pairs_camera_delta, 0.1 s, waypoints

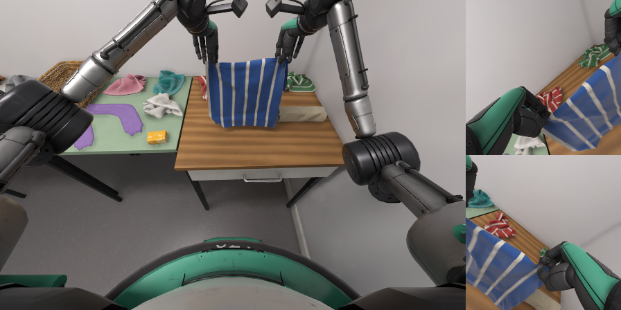R 159 -307 505, -1 44 90, -7 -89 44, 0, tips 19 48 121, 24 59 126, 5 51 124, -13 50 122, -27 52 109. L -63 -304 503, 1 45 89, -7 89 -45, 0, tips 13 -46 121, 21 -52 126, 3 -54 125, -13 -47 122, -28 -49 109. Base. Head 0 52. Camera 1347, 0 -57 -82

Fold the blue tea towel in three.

R: position x=+0 y=-10 z=+11 rotation rx=-0.3 ry=+0.0 rz=+0.1 thumb thumb_x=+0 thumb_y=+21 thumb_z=-12 index index_x=-4 index_y=-20 index_z=-8 middle middle_x=+0 middle_y=-6 middle_z=-3 ring ring_x=+0 ring_y=+0 ring_z=+0 little little_x=+0 little_y=+0 little_z=+0 | L: position x=+0 y=-9 z=+11 rotation rx=+0.2 ry=+0.0 rz=+0.0 thumb thumb_x=+7 thumb_y=-31 thumb_z=-19 index index_x=-3 index_y=+22 index_z=-11 middle middle_x=+2 middle_y=+11 middle_z=-5 ring ring_x=+0 ring_y=-1 ring_z=+0 little little_x=+0 little_y=-1 little_z=+0 | base forward=+0 left=+0 turn_left=+0.0
